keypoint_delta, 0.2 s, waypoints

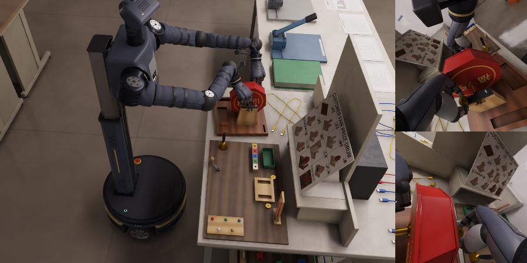R 270 1358 1493, 1 100 0, 78 -1 -63, 9, tips 15 30 124, 16 63 125, 7 45 63, -10 42 56, -22 42 50. L 331 1357 1645, 0 100 0, -14 0 99, 10, tips 15 -29 124, 15 -64 125, 7 -45 63, -10 -43 56, -22 -42 51. Base. Camera 1535, 1 73 69, 100 -2 0

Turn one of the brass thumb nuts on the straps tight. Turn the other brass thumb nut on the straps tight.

R500500500506500495492500506t502511497i501489497m500500500r500500500l500500500 L500499499501501491498501511t499495499i500505499m500500501r500501502l501500501 B500500500
